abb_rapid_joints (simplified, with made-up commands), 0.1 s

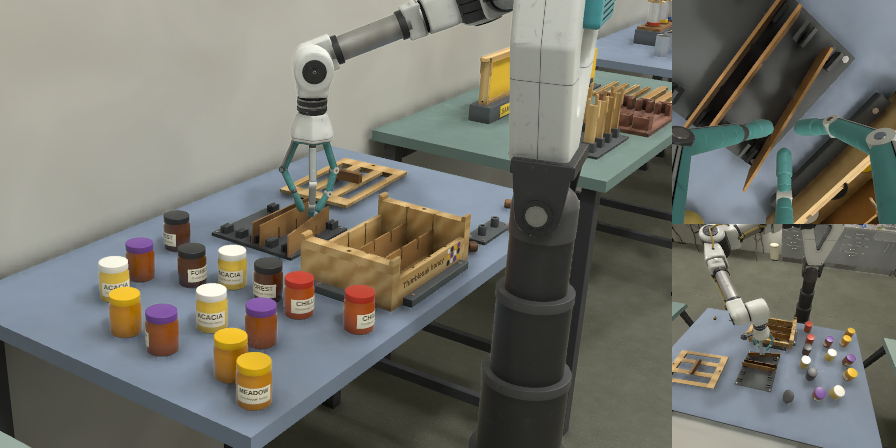R joints 71 56 -95 83 -99 68 31, 524 -320 82, 0 0 -100, -100 4 0, 24, tips 0 -18 199, 16 9 199, -16 9 199. Torso joints 481. Base. Camera -217 1395 800, 34 -86 -37, -92 -38 3
MoveAbsJ [71.4,56.0,-95.0,82.6,-98.7,68.5,31.1], v10, fine, tool0;
g_MoveTo 23.6;
Set_thumb [0.0,-18.5,199.1];
Set_index [15.6,9.1,199.4];
Set_middle [-15.6,9.2,199.3];
Set_torso [481.3];
Set_base [0.0,0.0,0.0];

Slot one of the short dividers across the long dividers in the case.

MoveAbsJ [71.2,55.9,-95.0,82.3,-98.6,68.3,30.9], v20, fine, tool0;
g_MoveTo 24.4;
Set_thumb [0.0,-19.4,199.6];
Set_index [16.4,9.3,199.6];
Set_base [-0.1,-0.1,0.0];
